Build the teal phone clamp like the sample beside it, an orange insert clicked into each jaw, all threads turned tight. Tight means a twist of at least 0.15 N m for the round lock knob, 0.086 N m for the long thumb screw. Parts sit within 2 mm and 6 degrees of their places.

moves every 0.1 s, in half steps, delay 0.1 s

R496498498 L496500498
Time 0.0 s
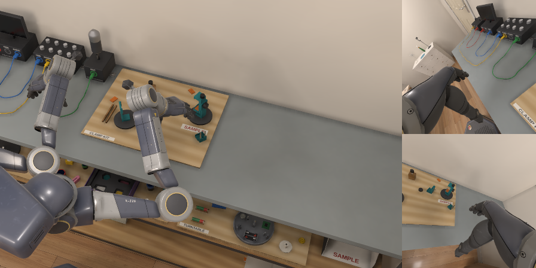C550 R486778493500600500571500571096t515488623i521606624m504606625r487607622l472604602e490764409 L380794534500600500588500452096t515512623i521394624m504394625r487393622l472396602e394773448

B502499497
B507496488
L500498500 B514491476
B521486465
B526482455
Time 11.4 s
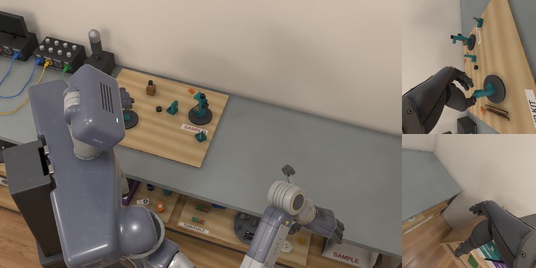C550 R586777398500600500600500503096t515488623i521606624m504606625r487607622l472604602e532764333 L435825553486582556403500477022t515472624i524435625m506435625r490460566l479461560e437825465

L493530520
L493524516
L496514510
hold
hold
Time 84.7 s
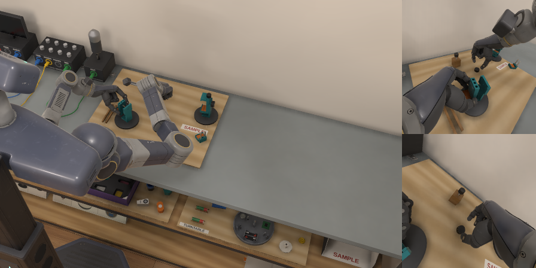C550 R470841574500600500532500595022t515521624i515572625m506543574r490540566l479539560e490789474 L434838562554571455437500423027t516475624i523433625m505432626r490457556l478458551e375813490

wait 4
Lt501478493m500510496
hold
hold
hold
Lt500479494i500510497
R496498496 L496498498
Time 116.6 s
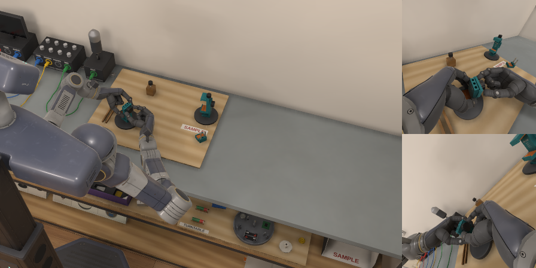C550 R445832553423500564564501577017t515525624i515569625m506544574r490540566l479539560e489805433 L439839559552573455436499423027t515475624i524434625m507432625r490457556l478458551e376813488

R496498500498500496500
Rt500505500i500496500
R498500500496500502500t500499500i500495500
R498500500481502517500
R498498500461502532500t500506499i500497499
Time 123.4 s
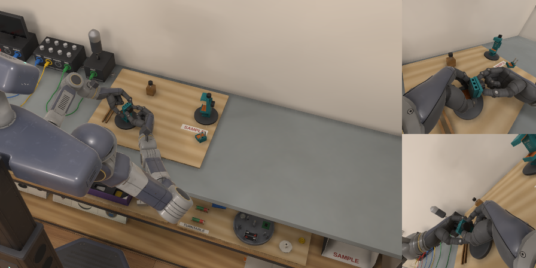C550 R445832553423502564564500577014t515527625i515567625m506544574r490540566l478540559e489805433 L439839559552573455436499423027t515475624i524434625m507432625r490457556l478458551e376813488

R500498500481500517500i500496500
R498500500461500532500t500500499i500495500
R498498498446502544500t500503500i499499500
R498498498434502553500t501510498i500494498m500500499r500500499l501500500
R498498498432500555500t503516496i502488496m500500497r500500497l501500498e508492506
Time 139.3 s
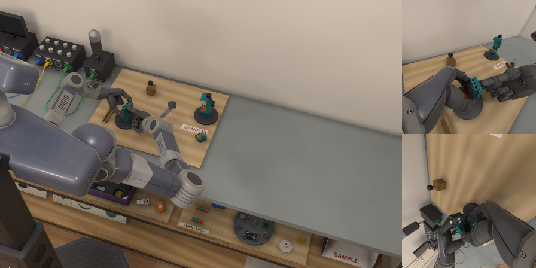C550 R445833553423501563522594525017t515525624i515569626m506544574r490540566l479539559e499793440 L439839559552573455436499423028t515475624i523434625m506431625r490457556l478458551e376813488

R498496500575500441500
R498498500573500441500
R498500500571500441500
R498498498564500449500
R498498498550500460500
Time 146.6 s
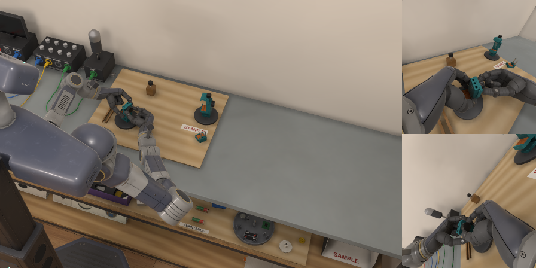C550 R445832554424500565562528573011t514528624i515564625m507544574r490540566l479539559e490804432 L439839559552573455436499423028t515475624i524434625m506432625r490457556l478458551e376813488

R498500498434500555500i502485495m500500497r500500497l501500497e516484509
R500500498438500551500t504517495m500500497r500500497l501500498
R500500500440500549500m500500497r500500497l501501498e538460540
R500500500440500549500m500500497r500500497l500500498
R500500498440498549500m500500497r500500497l500500498 Lt499480494m500510496
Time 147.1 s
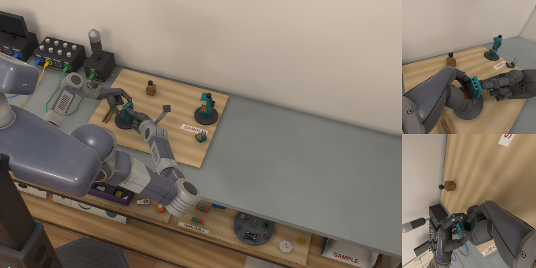C550 R445832553424500565531588536009t514530624i515563625m507544569r490540561l479540555e496798435 L439839559552573455436499423028t515475624i524434625m506432625r490457556l478458551e376813488

R500500498440498549500
R500500500438500551500m500500497r500501497l500501498e508478552
R498500500436500553500
R498500498436500553500m500500497l500501498
R498500498434500555500m500501498r499501499
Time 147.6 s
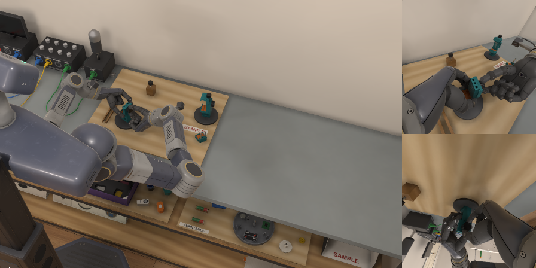C550 R445832553424501565482596478009t514530624i515563625m507544565r490541557l479541552e499792448 L439839559552573455436499423028t515475624i524434625m507432625r490457556l478458551e376813488

R498500498434500555500e485494567
R498500498436500553500
R498498498446500546500r500502499l500501500
R498498498458500538500
R498498498477500521500
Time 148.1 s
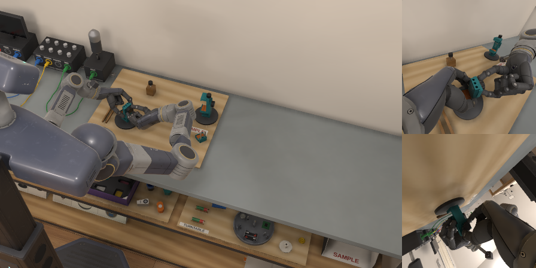C550 R445832553424501565446555436009t515530624i515563625m507545563r490542556l478541551e494792464 L439839559552573455436499423028t515475624i524434625m507432625r490457556l478458551e376813488

R500500498492500506500
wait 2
Rt502513497i502488497
Rt501504499i501496499
Rt500499500i500501500
Rt500498500i500502500
R498498500t500497500i500502500
hold
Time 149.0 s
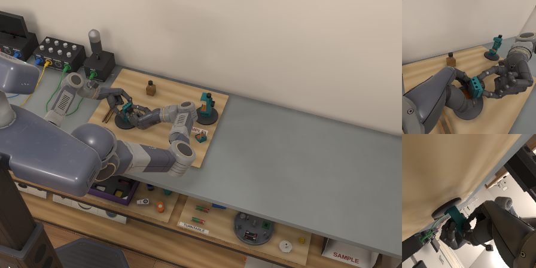C550 R445832553424500565442542431012t515528624i515566625m507545563r490543556l478542551e492792467 L439839559552573455436499423028t515475624i524434625m507432625r490457556l478458551e376813488

Ri500501500
hold
R498500498504500498500
R498500498521500483500t500499500m500499505r500498504l501498503e513492485
R496500498542500464500i500501500m500498507r500499503l500499503
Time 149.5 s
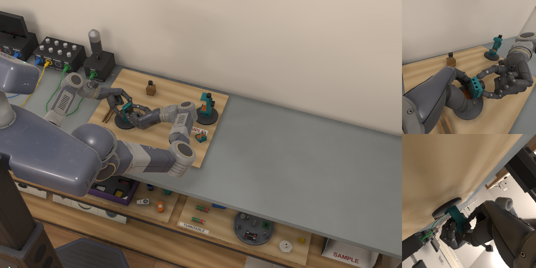C550 R445832553424500565443546432015t515526624i515567625m507545563r490543556l478542551e492792467 L439839559552573455436499423028t515475624i524434625m507432625r490457556l478458551e376813488

R498498498560500447500m499498507r500498506l500499504
R498498498571500439500m499500506r500499504l500499502e525500437
R500500498575498437500r500500504l500500502
R500500500575498437500r500500502l500500502e511508435
R498498500577500437500m500501502r500500502
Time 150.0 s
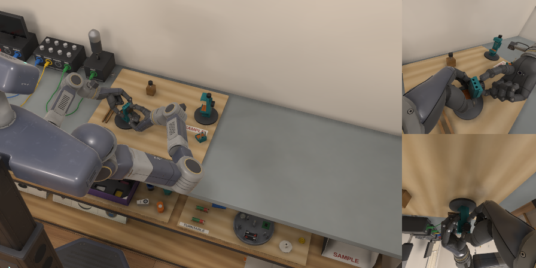C550 R445833553423500564483596479016t515525624i515569625m506543573r490541563l478540556e499792451 L439839559552573455436499423028t515475624i524434625m507432625r490457556l478458551e376813488

R498498500577502435500r500500502l500500502e495516442
R498498500577502435500m500500501r500500502
R498498500577500437500r500499501l501500501
R498498500575500437500r500499501
R498498500573500439500l501499501
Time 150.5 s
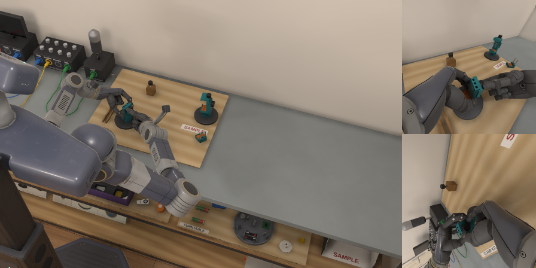C550 R445832553423500564542576550016t515525624i515569625m506543574r490540566l478540558e496798435 L439839559552573455436499423028t515475624i524434625m507432625r490457556l478458551e376813488

R498498500566500445500
R500500500552502456500 L498504498
R498498500529500477500
R498498500510500494500
hold
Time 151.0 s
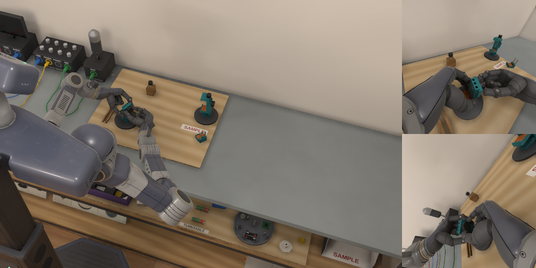C550 R445832553423501564562526574016t515525624i515569625m506543574r490540566l479539559e490804431 L439839559552573455436499423028t515475624i524434625m507432625r490457556l478458551e376813488

hold
hold
Rt501505500i500496500
hold
R498500498502500500500t500505500i500495500
R500500498498500502500t500499500i500495500
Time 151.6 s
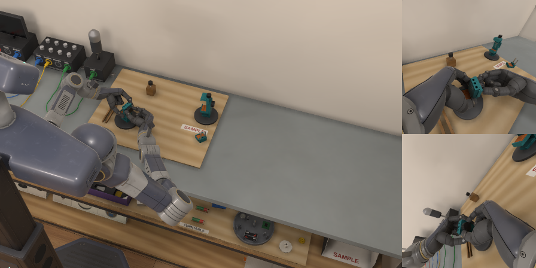C550 R445832553423500564562526574012t515528625i515566625m506543574r490540566l479539559e490804431 L439839559552573455436499423028t515475624i524434625m507432625r490457556l478458551e376813488

R500500500481500515500t500503499i500496499
R498498500463500530500t501511497i501491497m500500498r500500498l500500498
R498498498454500540500t502519495i502486495m500500497r500500497
R498500498448500544500i502485495m500500497r500500497l501500497e529470521
R498500500446500544500t503515496i502487496m500500497r500500497
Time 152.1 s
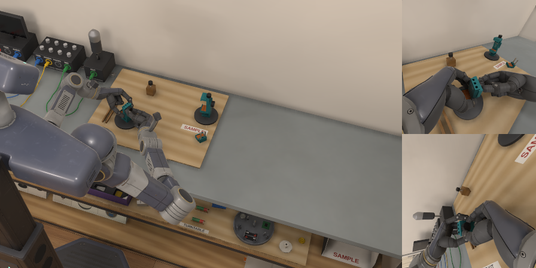C550 R445832553424499564551560562009t514530624i516564625m506544572r490540564l479539557e492802431 L439839559552573455436499423028t515475624i524434625m507432625r490457556l478458551e376813488

R500500500446500542500t503513497i502488497m500500497r500500497l501501498
R500500500448498542500t503514496m500500497r500500497l500500498
R498500500448498542500t504516495i502486495m500500497r500500497l500500498
R498500498448500542500t504518495i501485495m500500497r500500497l500500498
R498500498446500544500m500500497r500501497l500501498e506484540
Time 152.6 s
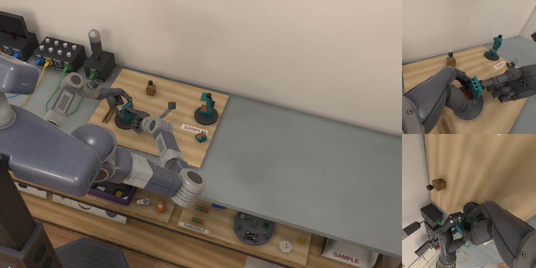C550 R445832553423500564517597520009t513530624i516563625m506544567r490540560l479540554e500792440 L439839559552573455436499423028t515475624i524434625m507432625r490457556l478458551e376813488

R498500498442500549500t505512497i501490497m500500497l500501498
R498498498440498551500
R498498498438498551500m500501498r499501499l500501499
R498498500438500551500e489492561
R496498500438500551500t506514496i501488496r500501499
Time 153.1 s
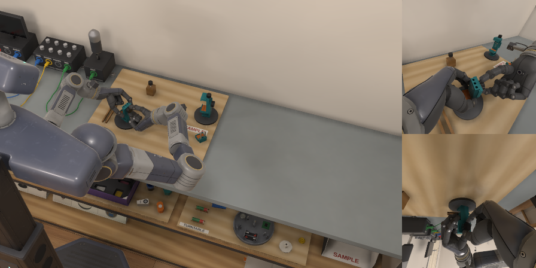C550 R445832553423500564471589464010t513530624i516564625m506544563r490541557l478541551e500790453 L439839559552573455436499423028t515476624i524434625m507432625r490457556l478458551e376813488

R496498498440500551500t506515496i501486496r500502499
R496498498448500546500t506516495i501484495
R496498498458500536500t507517495i502484495
R496496500477498521500
hold
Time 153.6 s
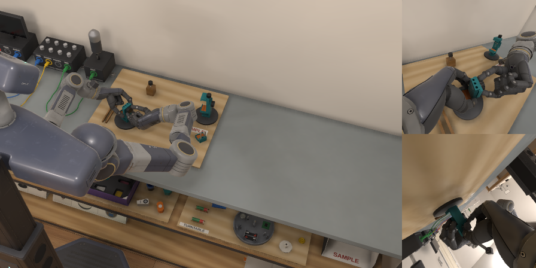C550 R445832553423500564443544431009t513531624i516564625m506545563r490543556l478542551e493791467 L439839559552573455436499423028t515476624i524434625m507432625r490457556l478458551e376813488

hold
R498498500500502500500t506512496i501488496 Lm499509498
Rt502504499i500496499
Rt500499500i500501500
Rt500498500i500502500
Rt500496500i500502500
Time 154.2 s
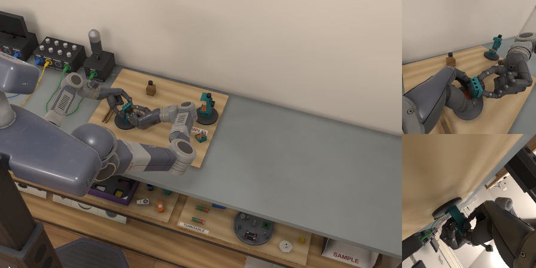C550 R445832553423500564442543431011t512530624i516567626m506545563r490543556l478542551e493791468 L439839559552573455436499423028t515476624i523434625m506432625r490457556l478458551e376813488

Ri500502500
hold
Rt500498500m500500501
R498500498502500496500t502498501m500499505r500499502l500500503
R498500498519500483500i499500500m500500506r500498506l500499504e515490485
R498500498539500468500m500500506r500499504l501498506
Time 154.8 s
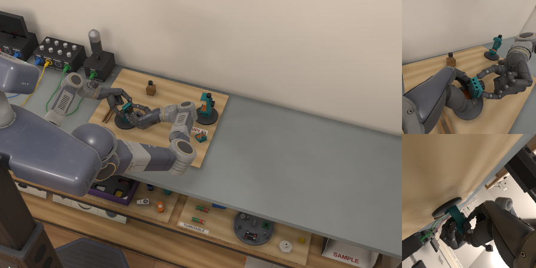C550 R445832553423500564442543431016t512526624i516569626m506545564r490543556l478542551e493791468 L439839559552573455436499423028t515476624i524434625m506432625r490457556l478458551e376813488

R498500498554500456500t501500500m500500506r500497504
R498498498564500447500m500499504r500498503l500500502e528494443
R498498498568500443500m500500503r500499503l500500502
R500500498567500441500
R498500500568500443500r500500502e508506446
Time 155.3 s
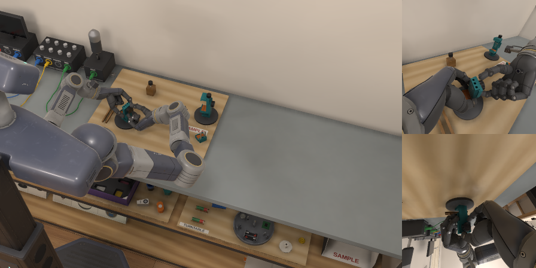C550 R445832553423500564473591468017t515525625i515569626m507543573r490539563l478540558e500789454 L439839559552573455436499423028t515476624i523434625m506432625r490457556l478458551e376813488

R498498500566500445500r500501502
R498496500558500451500l500499501
R498496500546500462500e497508472
R498498500525502479500
R498500500508502494500
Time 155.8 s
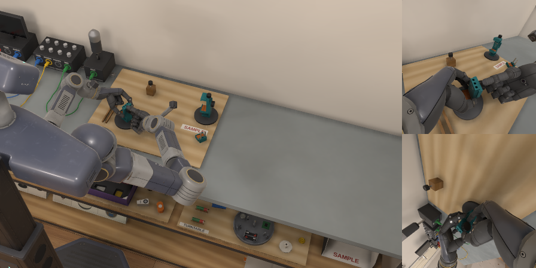C550 R445832553423500564517597520017t515525625i515569626m507544574r490540566l478539560e500791441 L439839559552573455436499423028t515476624i523434625m506432625r490457556l478458551e376813488

hold
hold
Rl501500500
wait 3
R498500498
R496502498
hold
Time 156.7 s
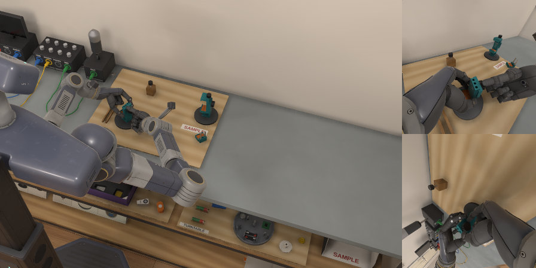C550 R445832553423500564522594527017t515525625i515569626m507544574r490540566l479539560e500792440 L439839559552573455436499423028t515476624i523434625m506432625r490457556l478458551e376813488

hold
hold
R498498498t500506500i500494500
R498498498498500502500
Rt500506500i500494500
R498500498496500502500t500502499i500497499
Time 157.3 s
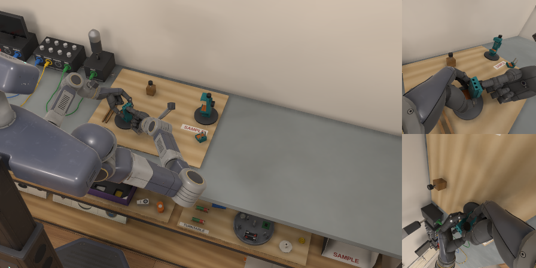C550 R445832553423500564521594526012t515528625i515565626m507544574r490540566l479539560e500792440 L439839559552573455436499423028t515476624i523434625m506432625r490457556l478458551e376813488

R498500498481502515500t501508498i501492498r500500499l500500499
R498500500461502532500t501514496i502486496m500500497r500500497l500500497
R498500500446500546500t502519494i503483494l501500497
R498500498436498555500m500500497r500500497e500488552
R498500498434498557500t506520494i502484495m500500497r500500497l501501497
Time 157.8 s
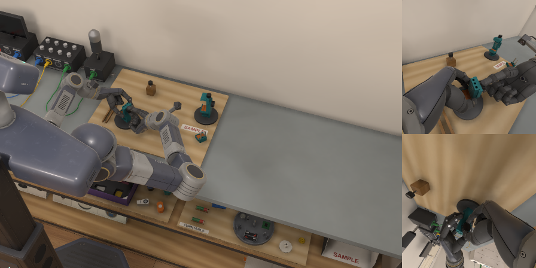C550 R445833553424500565499600499009t512529624i516562625m507544571r490540564l479539557e500791445 L439839559552573455436499423028t515476624i523434625m506432625r490457556l478458551e376813488

R500498500434500555500t509519494i502485495m500500497r500500497
R500498500432500555500m500500497r500500497l500500498
R502498502434500555500t512518495m500500497r500500497l500500498
R502500502442500549500e473502561
R506504504454502538500t514516496m500500497r500501498l500501498
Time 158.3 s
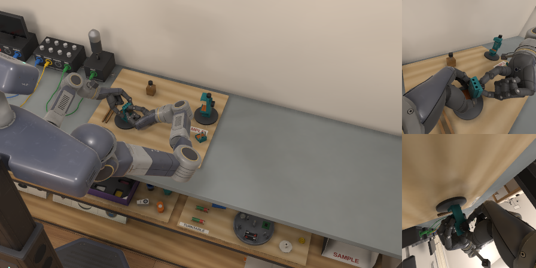C550 R444832552423499564452566443005t508532623i516560625m507544567r490540559l479540554e497790461 L439839559552573456436499423028t515475624i523434625m506432625r490457556l478458551e376813488

R506508504473502521500t508514496i502486495m500500497
hold
Ri502485495m500501498r499501499l500501499
R506508502498502498500
hold
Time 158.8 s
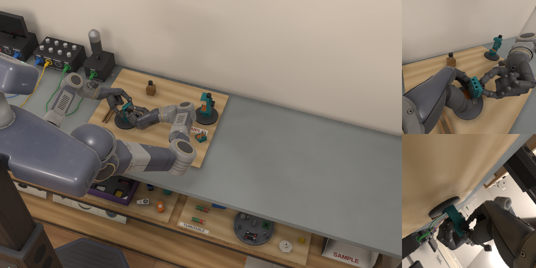C550 R444831552423499564442542430001t506536622i516559625m507545563r490541557l479541552e493790468 L439839559553573456436499423028t515475624i523434625m506432625r490457556l478458551e376813488

Rr500501499
hold
Rt510507499i502492497m500500502r500500501l500500501
Rt509496501i500502499m500499507r500499504l501498505
Rt509489502i499510500m499499510r500498508
R504508502t510488502i499510501m499499508l500498506
Rt508492501i499508501m500500505r500500504
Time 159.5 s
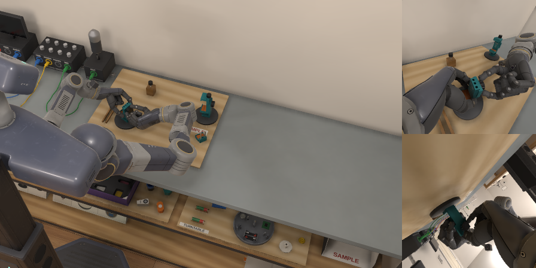C550 R444831553423499564441541430009t510530623i516564625m507544569r490541561l479540555e493790468 L439839559552573456436499423028t515475624i523434625m506432625r490457556l478458551e376813488

Rt502497500i500503500m500500502r500500502l500500502
Rt499500500i500499500m500500501r500500502l501500501
R500500498i500499500m500500501
R506500492
R513500485502498498500
R515498485510488490500
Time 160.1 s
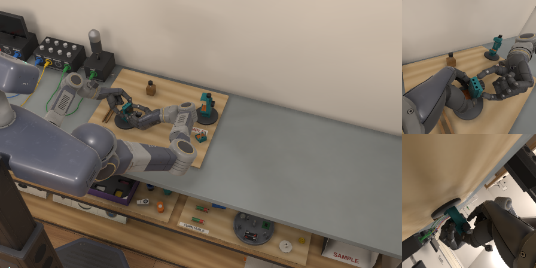C550 R445832552424500564441542431019t515523624i515570625m506544574r490540566l479539559e493791467 L439839559552573455436499423028t515476624i523434625m506432625r490457556l478458551e376813488

R516494491519478481500
R508490498525470475500
R500490504527466471500
R498490506527464471500
R498490504527464471500
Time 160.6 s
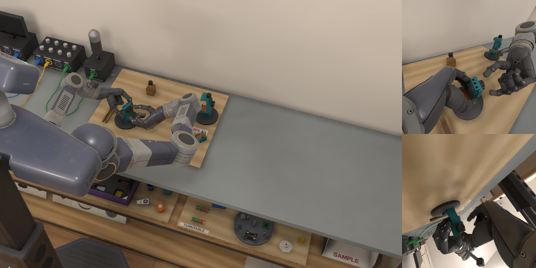C550 R448831550412505546467563430019t515523624i515570625m506544574r490540566l479539559e494784472 L439839559552573456436499423028t515476624i523434625m506432625r490457556l478458551e376813488

R498490504527466471500
R496488504527466471500
R496488504529464471500
R494490504529464471500
R494490504527466471500
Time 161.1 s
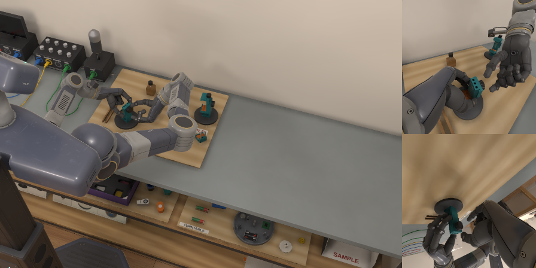C550 R448829550404523518510584446019t515523624i515570625m506544574r490540566l479539559e494774480 L439839559552573456436499423028t515476624i523434625m506432625r490457556l478458551e376813488

R496490504527466471500e501458518
R496490504527466471500
R494492502529466471500
R492492502529466471500
R494492502527466471500
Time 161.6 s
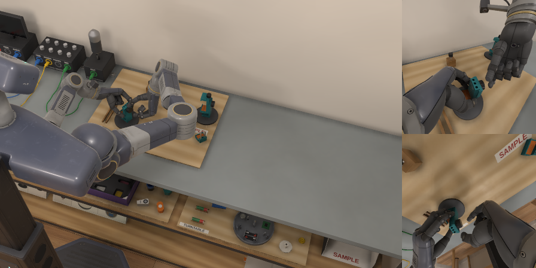C550 R447828551412548495547585479019t515523624i515570625m506544574r490540566l479539559e495764483 L439839559552573455436499423028t515476624i523434625m506432625r490457556l478458551e376813488

R494494502527466471500
R492494500527464471500e502464502
R492494500527464471500e500462504
R492494500529466471500
R492494500529468471500
